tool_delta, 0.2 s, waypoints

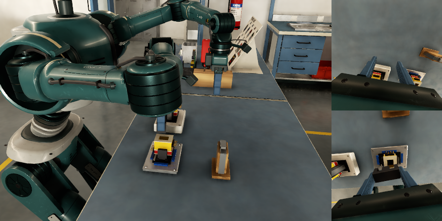R -9 384 738, 0 100 0, 0 0 -100, 65. L 175 341 898, 0 100 0, -15 0 -99, 55. Base. Camera 505, 0 43 90, 100 -1 0

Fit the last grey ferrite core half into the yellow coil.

R508514510499500515490 L500500500 B500500500
